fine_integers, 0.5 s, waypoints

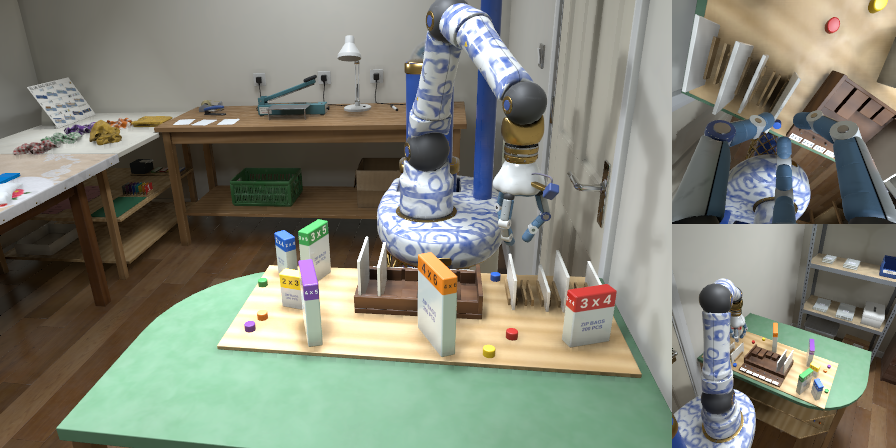R 438 183 148, 0 0 -100, 0 -100 0, 26, tips 0 -21 147, 18 10 146, -18 11 146. Base. Camera 1473 51 596, -91 -19 -38, -18 98 -5
43816,18264,14761,31410,-25,62,2569,0,-2096,14654,1798,1023,14639,-1804,1055,14628,0,0,0

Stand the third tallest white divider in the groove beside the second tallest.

42956,27049,11541,31398,-41,1,2559,0,-2100,14651,1813,1021,14635,-1819,1054,14624,-5,-6,-1
